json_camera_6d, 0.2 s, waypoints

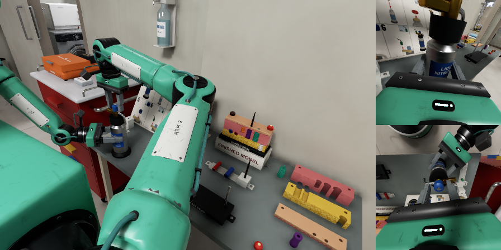R -277 -71 767, -7 85 53, -88 -31 37, 42. L -283 39 837, 96 0 27, 23 53 -82, 60. Base. Camera 591, 7 -85 -53
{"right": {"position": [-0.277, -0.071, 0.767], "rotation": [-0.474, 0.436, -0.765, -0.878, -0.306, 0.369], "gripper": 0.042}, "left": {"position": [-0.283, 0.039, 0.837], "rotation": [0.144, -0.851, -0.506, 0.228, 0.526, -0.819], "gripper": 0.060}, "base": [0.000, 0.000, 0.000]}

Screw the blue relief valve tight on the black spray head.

{"right": {"position": [-0.276, -0.071, 0.767], "rotation": [-0.437, 0.448, -0.780, -0.897, -0.287, 0.338], "gripper": 0.042}, "left": {"position": [-0.283, 0.039, 0.837], "rotation": [0.147, -0.851, -0.505, 0.230, 0.526, -0.819], "gripper": 0.051}, "base": [0.000, 0.000, 0.000]}
